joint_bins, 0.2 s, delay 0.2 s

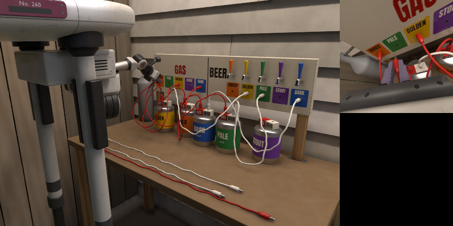R joints -80 95 82 89 111 47 -11, 876 366 312, 81 20 -55, 2 -95 -30, 14. Torso joints 642. Base. Camera -215 -724 539, 71 65 -27, 67 -74 -1

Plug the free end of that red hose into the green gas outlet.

135 127 129 119 128 126 131 1 128 128 128 128
